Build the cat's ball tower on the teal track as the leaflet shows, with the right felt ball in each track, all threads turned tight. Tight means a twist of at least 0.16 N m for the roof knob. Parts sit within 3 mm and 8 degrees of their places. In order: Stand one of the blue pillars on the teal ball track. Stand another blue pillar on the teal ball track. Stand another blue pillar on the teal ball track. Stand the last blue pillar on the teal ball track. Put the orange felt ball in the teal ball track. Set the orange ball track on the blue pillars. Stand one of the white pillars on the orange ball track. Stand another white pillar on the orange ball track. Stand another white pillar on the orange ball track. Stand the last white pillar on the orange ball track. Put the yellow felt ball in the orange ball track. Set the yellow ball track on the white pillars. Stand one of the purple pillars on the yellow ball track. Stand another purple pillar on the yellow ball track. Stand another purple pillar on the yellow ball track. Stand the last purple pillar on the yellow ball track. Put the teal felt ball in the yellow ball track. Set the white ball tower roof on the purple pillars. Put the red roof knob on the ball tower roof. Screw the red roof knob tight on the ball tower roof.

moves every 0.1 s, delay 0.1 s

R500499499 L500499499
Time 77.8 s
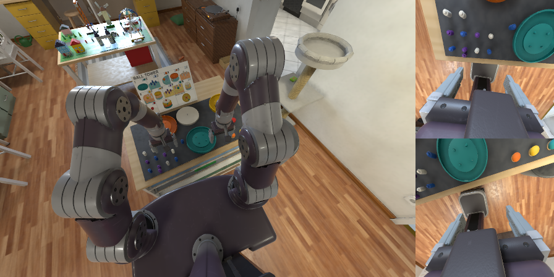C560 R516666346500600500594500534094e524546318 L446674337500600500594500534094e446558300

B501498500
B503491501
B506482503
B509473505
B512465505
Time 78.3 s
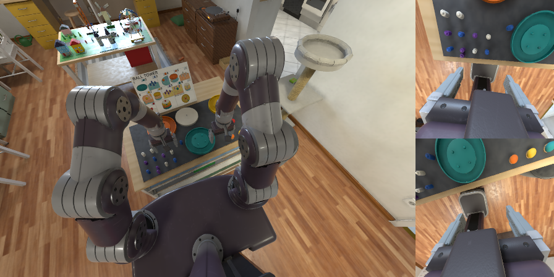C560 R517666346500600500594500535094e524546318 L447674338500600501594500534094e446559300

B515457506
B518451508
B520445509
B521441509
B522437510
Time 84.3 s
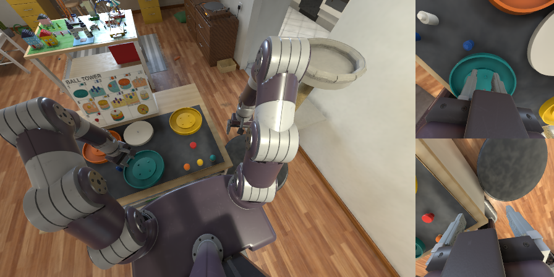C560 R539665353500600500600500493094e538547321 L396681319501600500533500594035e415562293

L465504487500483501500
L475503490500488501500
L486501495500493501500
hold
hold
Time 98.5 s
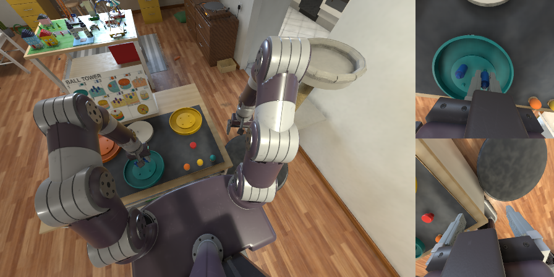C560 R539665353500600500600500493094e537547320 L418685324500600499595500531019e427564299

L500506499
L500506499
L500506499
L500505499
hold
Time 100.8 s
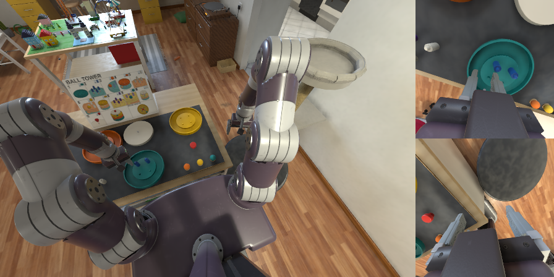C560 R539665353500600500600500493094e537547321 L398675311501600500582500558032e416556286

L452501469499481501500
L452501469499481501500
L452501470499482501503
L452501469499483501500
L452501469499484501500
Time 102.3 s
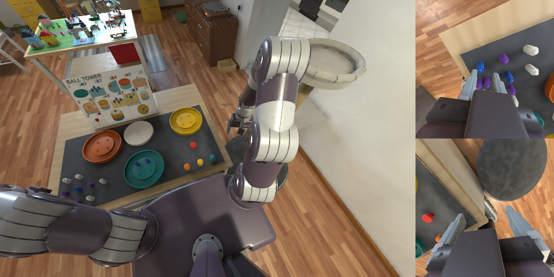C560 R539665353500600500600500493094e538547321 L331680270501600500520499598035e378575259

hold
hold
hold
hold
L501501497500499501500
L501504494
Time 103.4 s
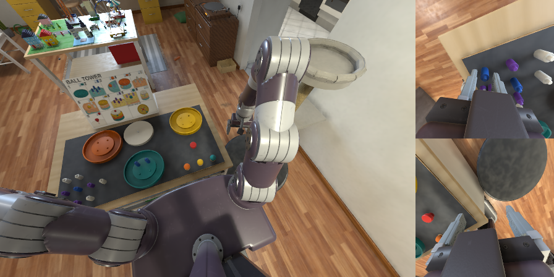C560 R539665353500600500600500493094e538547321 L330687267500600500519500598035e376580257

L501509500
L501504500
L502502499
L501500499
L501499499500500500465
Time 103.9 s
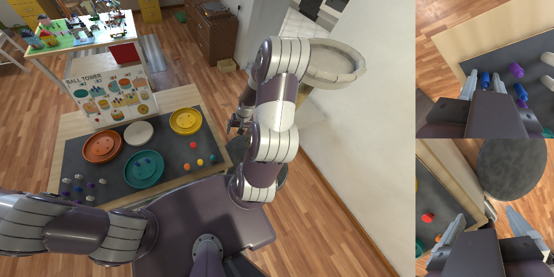C560 R539665353500600500600500493094e538547321 L330693267500600500519500598035e375584257

hold
L501499500
hold
hold
hold
L501484499
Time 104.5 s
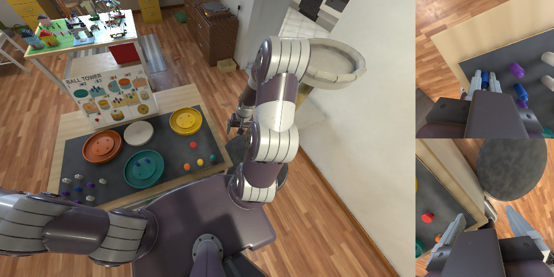C560 R539665353500600500600500493094e538547321 L330693267500600500519500598019e375584258

L504470501500501501500
L516465507500503500500
L529468514500505500500
L540478519500507499500
L546488522500509499500
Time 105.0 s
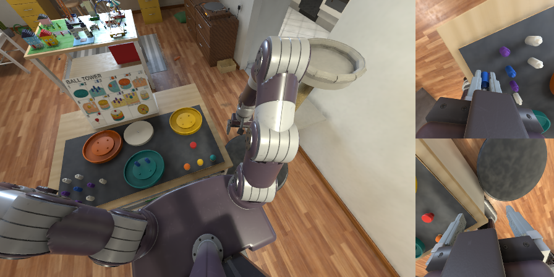C560 R539665353500600500600500493094e538547321 L338680271498600500524500597019e381572259

L548495523500511499500
Re500500499 L549498523500512499500e519483518
L549499523500512499500
L549498523500513499500
L549499523500514499500
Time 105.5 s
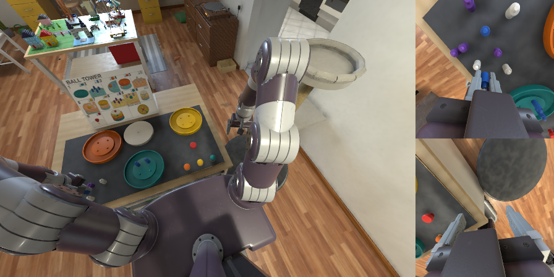C560 R539665353500600500600500493094e538547321 L360679282499600500541501591019e393562268

L549499523501515499500
L549499523501516499500
L549499522500517499500
L549499523500519499500
L548499523501519499500
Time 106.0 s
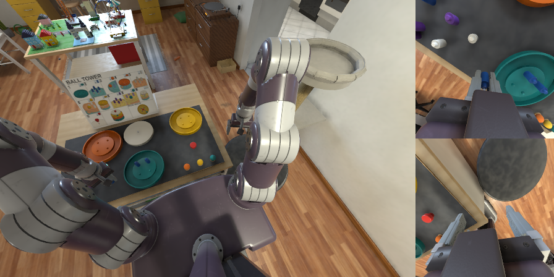C560 R539665353500600500600500493094e537547321 L388678296499600499567501574019e406557278

L545500522501519499500
L541500519500518499500
L533499515500514499500
L524499511501510499500
L513500506501506499500
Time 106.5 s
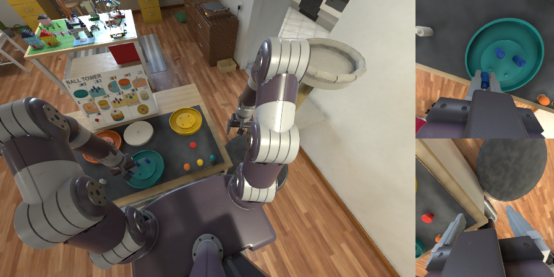C560 R539665353500600500600500493094e537547320 L408678306499600499586501551019e419556286

hold
hold
L500499499
hold
hold
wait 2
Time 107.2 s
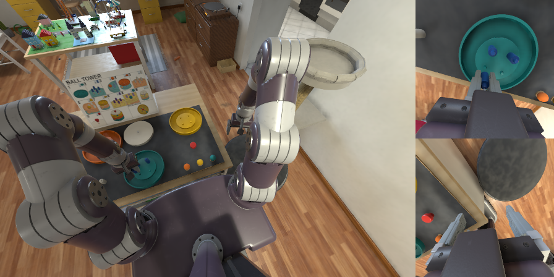C560 R539665353500600500600500493094e537547320 L410679307500600500588500548019e421556287

hold
L500508499
L500517499
L500519499
L500516499
L500511499
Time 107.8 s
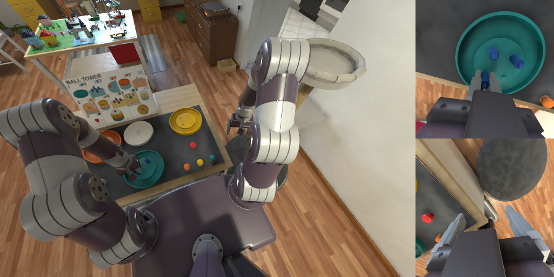C560 R539665353500600500600500493094e537547320 L410685307500600500588500548019e419560291

L500507499
L500506499
L501506499
L500506499
L500505499
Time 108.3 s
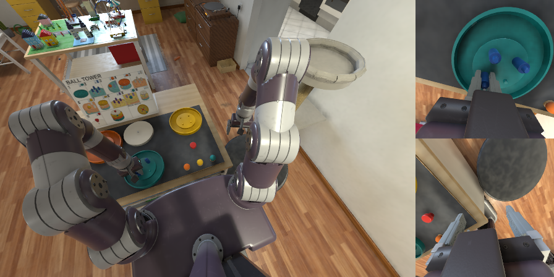C560 R539665353500600500600500493094e537547320 L410690307500600500588500548019e418564293

hold
hold
L500500499500500500510
hold
hold
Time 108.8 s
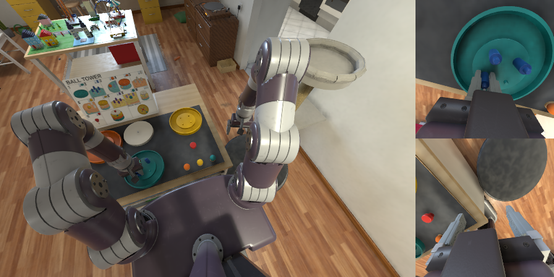C560 R539665353500600500600500493094e537547321 L410690307500600500588500548029e418565294

hold
hold
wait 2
L500484500
L499469499500499500500
L491461496500496500500
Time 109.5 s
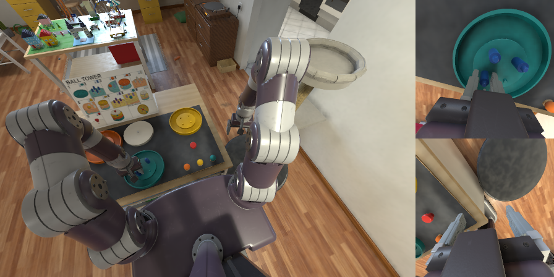C560 R539665353500600500600500493094e538547320 L410686307500600500588500548029e418563293

L480461494500492499503
L466474491500487499500
L455489487499484500500
L450501485499482500500
L449506485499482500500
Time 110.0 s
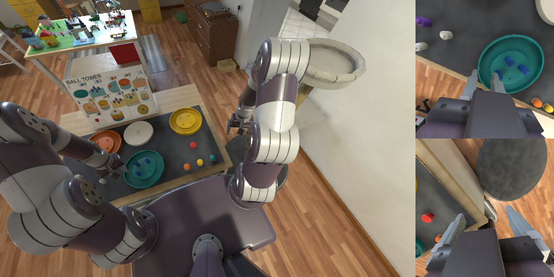C560 R539665353500600500600500493094e537547321 L394673303500600500576500565032e415553281

L449508484499484501500
L449508484500485501503
L449507485500486501500
L449508485500487501500
L449508485499488501500
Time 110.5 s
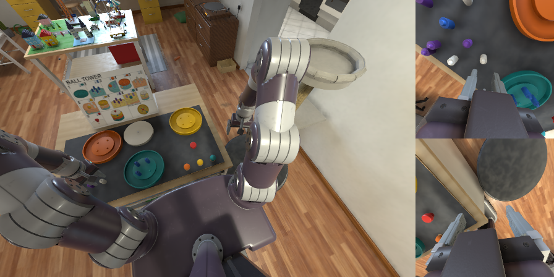C560 R539665353500600500600500493094e538547321 L368677295501600500555499583035e399560276

L449508485499489501500
L452508486500490501500
L457507487500491501500
L466505489500493501500
L475503492500496502500
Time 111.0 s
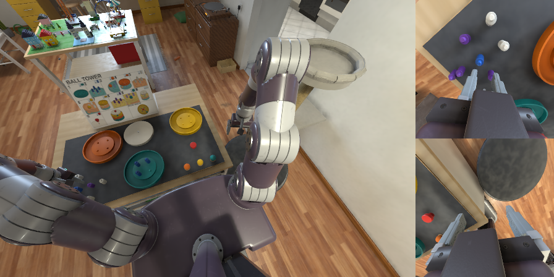C560 R539665353500600500600500493094e538547321 L345681289501600500540499592035e385571270

L487501495500498502500
L496500498
hold
hold
L501499499500500500500
hold
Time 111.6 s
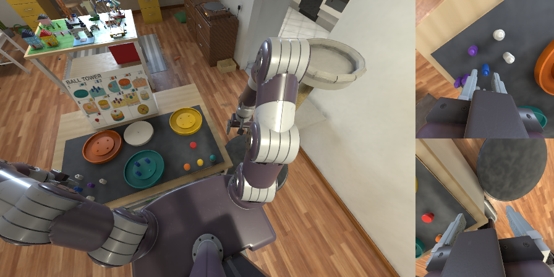C560 R539665353500600500600500493094e538547321 L338682287500600500536500593035e382575269

hold
L501509500
L501520501
L501522501
L501517501
L501511500
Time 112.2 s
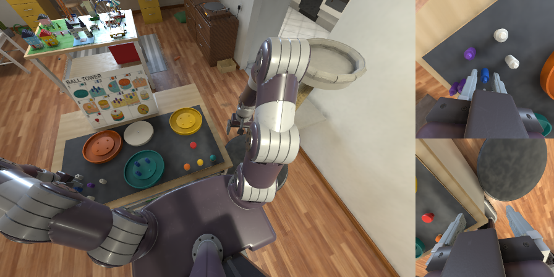C560 R539665353500600500600500493094e538547321 L338690287500600500536500593035e380580270

L501507499
L501503499
L501502499
hold
hold
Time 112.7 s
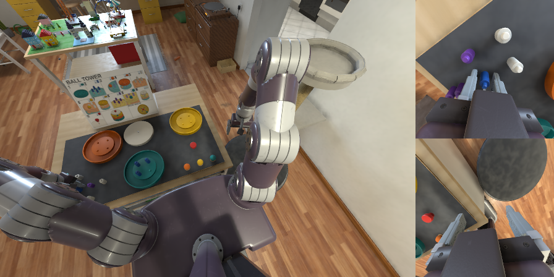C560 R539665353500600500600500493094e538547321 L338693287500600500536500593035e379583271

L501499500500500500465
hold
hold
L501499499
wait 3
L501484500
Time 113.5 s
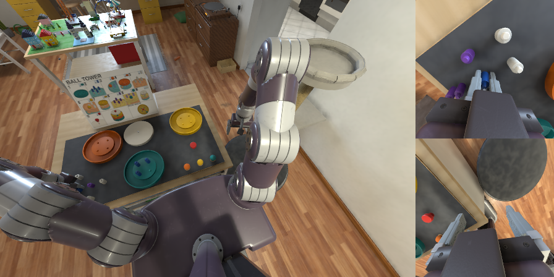C560 R539665353500600500600500493094e538547321 L338694287500600500536500593019e379583271

L504469501
L517463504500503500500
L532467508500506500500
L543476512500508499500
L549486513500509499500
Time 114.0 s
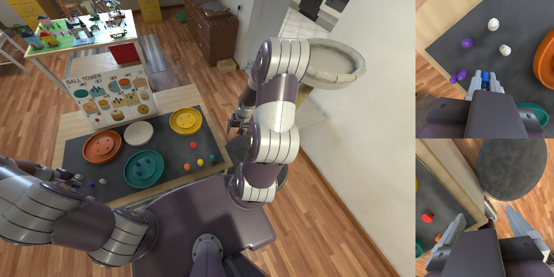C560 R539665353500600500600500493094e538547321 L345681289499600500540500592019e386570271

L552493514500511499500
L553495514500512499500
L553495514500513499500
L553495514500514499500
L553496514500515499500
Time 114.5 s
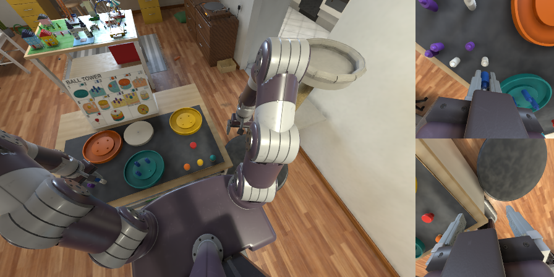C560 R539665353500600500600500493094e538547321 L371676297499600500558501582019e400560276

L553496514500516499500
L552496514500518499500
L552496514500519499500
L553497514501519499500
L552497514501520499500
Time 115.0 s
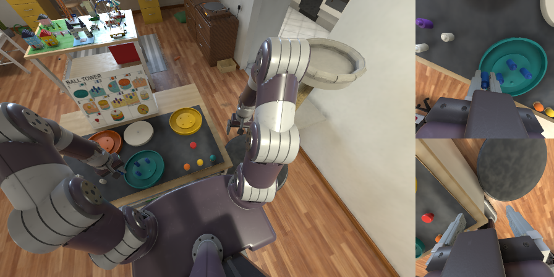C560 R539665353500600500600500493094e537547321 L396675304499600499577501563019e416554283

L549498513500520499500
L544501512500518498500
L530508508501512498500
L516513503501507499500
L506510501
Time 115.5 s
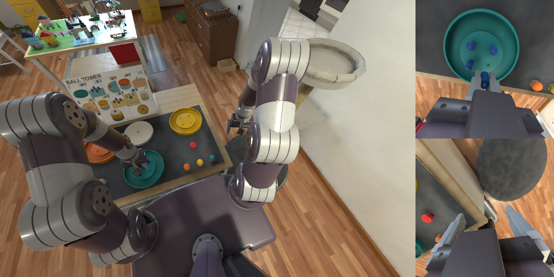C560 R539665353500600500600500493094e537547320 L421676311499600499594501533019e429554288

hold
hold
L500499499
hold
hold
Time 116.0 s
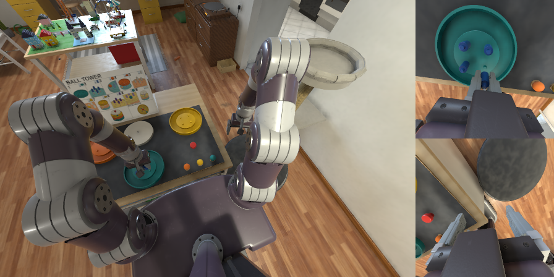C560 R539665353500600500600500493094e537547320 L423679312500600500595500531019e430556290

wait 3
L500508499
L500517499
L500518499
L500515499
L500510498
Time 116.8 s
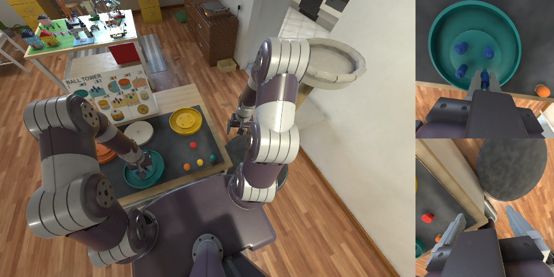C560 R539665353500600500600500493094e537547320 L423685312500600500595500531019e429560294

L500508498
L500506499
L500506499
Re500500499 L500506499e498505508
L500505499
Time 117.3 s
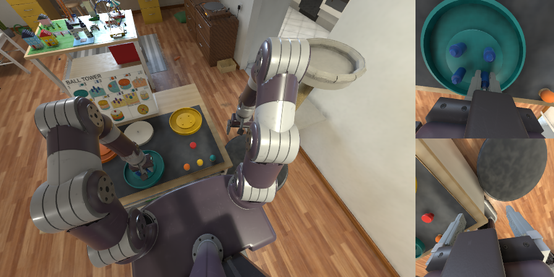C560 R539665353500600500600500493094e537547320 L423689312500600500595500531019e428564297

hold
hold
L500500499500500500510
L500499499
hold
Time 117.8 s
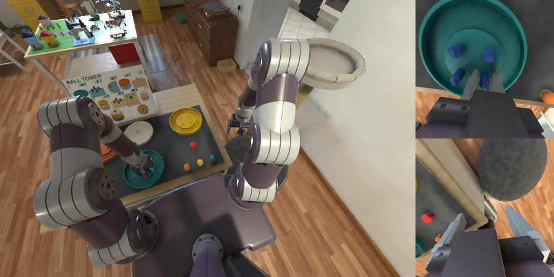C560 R539665353500600500600500493094e537547320 L423690312500600500595500531029e427565298

hold
hold
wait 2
L500484500
L504470500500502500507
L520467501500508500500
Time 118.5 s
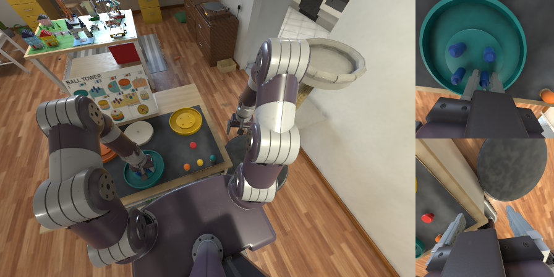C560 R539665353500600500600500493094e537547320 L423688312500600500595500531029e428563297

L537474503500515500507
L548487505500521500500
L553499506499523499507
L555506506499523499500
L554507505500523499500
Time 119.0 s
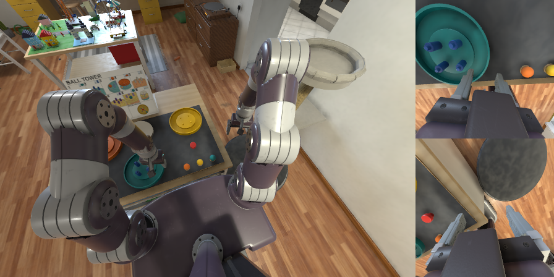C560 R539665353500600500600500493094e537547320 L442678314499600500600501503050e443555293

L552507504500522499500
L549506503500519498500
L539505503500514498500
L528503502500510499500
L515501501500506499500
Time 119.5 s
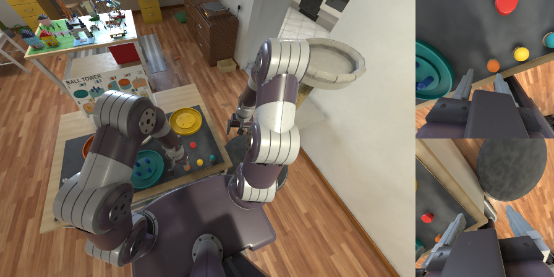C560 R539665353500600500600500493094e537547320 L467681317499600499595501469050e461559295

L505500500
hold
hold
hold
hold
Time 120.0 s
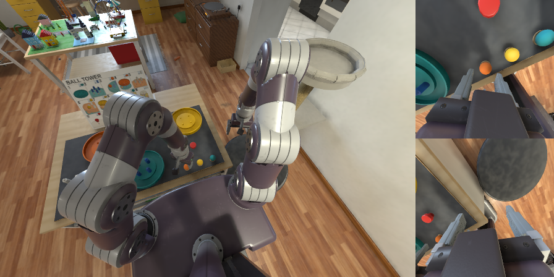C560 R539665353500600500600500493094e537547320 L471682318500600499593500464050e464560295

hold
hold
L499499498
hold
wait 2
L500511499501500500500
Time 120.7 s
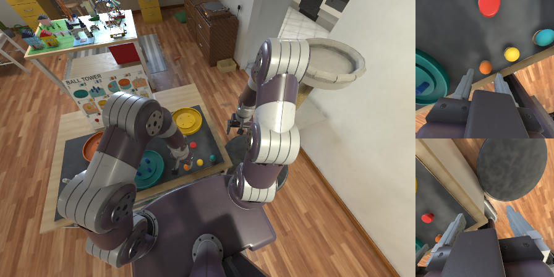C560 R539665353500600500600500493094e537547320 L471682317500600499593500464050e463560295

L501522499
L501523499
L500518499
L500513499501500499500
L500508499
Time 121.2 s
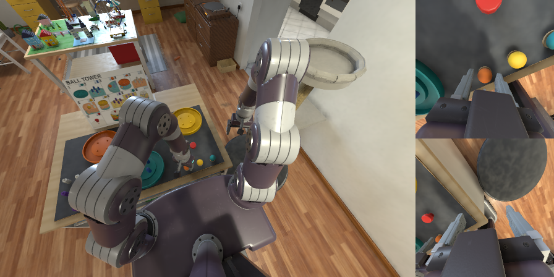C560 R539665353500600500600500493094e537547320 L472692317500600500593500464050e465567300

L499504499
L499502499
hold
hold
L500499499500500500477
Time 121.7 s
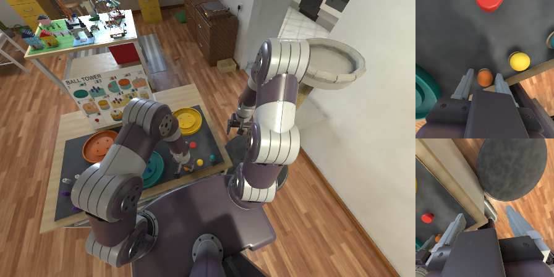C560 R539665353500600500600500493094e537547320 L472694317500600500593500464050e466569301

hold
hold
hold
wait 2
L492489499500495500500
L482478500500488500500
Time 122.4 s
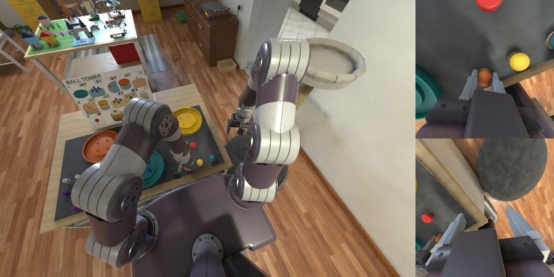C560 R539665353500600500600500493094e537547320 L471693317500600500593500464032e466569301

L468478500500480500500
L456483500500473500500
L450486501500469501500
L450487501499468501500
L451488501499468501500
